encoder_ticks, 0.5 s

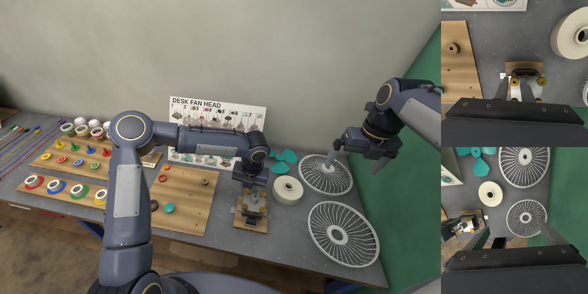R joints -18 17 -20 83 -14 80 1, 465 -281 284, 0 0 -100, -1 -100 0, 110. L joints 5 58 55 95 -63 77 67, 441 -5 111, 0 0 -100, -10 -99 -1, 25. Torso joints 517. Base. Camera 53 15 713, 69 14 -71, 19 -98 0
1846,2243,1815,2997,1885,2958,2061,110,2100,2712,2672,3127,1335,2924,2807,25,517,0,0,2048

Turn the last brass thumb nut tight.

1846,2244,1815,2997,1885,2958,2061,110,2067,2671,2602,3130,1392,2873,3275,25,517,0,0,2048
